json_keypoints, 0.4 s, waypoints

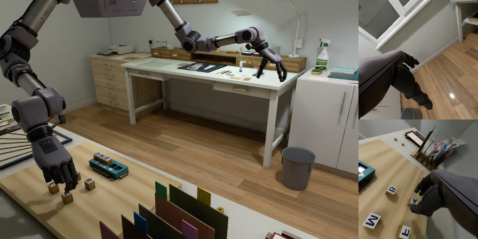R 385 -552 87, 0 0 -100, 100 -8 0, 33, tips 15 23 125, 23 71 126, 5 71 125, -11 40 66, -27 37 60. L 592 425 208, 0 0 -100, -100 0 0, 96, tips 15 12 123, 26 -105 124, 5 -106 125, -16 -106 122, -40 -102 103. Base. Camera 1030 -847 530, -57 72 -38, 79 61 -3
{"right": {"points": [384.4, -552.6, 207.4, 358.2, -550.2, 87.3, 411.6, -554.4, 87.5], "thumb": [14.7, 22.7, 124.8], "index": [22.6, 71.0, 125.6], "middle": [5.0, 71.3, 125.0], "ring": [-11.3, 40.2, 66.1], "little": [-27.0, 37.4, 59.5]}, "left": {"points": [592.2, 424.7, 328.1, 534.2, 424.7, 208.1, 650.2, 424.7, 208.1], "thumb": [15.0, 12.0, 123.1], "index": [25.9, -105.4, 124.4], "middle": [5.0, -106.2, 125.3], "ring": [-16.1, -106.3, 121.7], "little": [-39.7, -102.0, 103.2]}, "base": [0.0, 0.0, 0.000]}

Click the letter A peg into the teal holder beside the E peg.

{"right": {"points": [388.4, -558.5, 203.2, 361.9, -558.1, 83.1, 415.9, -558.1, 83.3], "thumb": [14.5, 22.1, 123.8], "index": [23.1, 71.3, 124.8], "middle": [5.0, 71.6, 124.9], "ring": [-11.4, 40.2, 66.2], "little": [-27.0, 37.4, 59.6]}, "left": {"points": [592.6, 424.7, 328.3, 534.6, 424.7, 208.3, 650.6, 424.7, 208.3]}, "base": [0.0, -0.4, 0.000]}
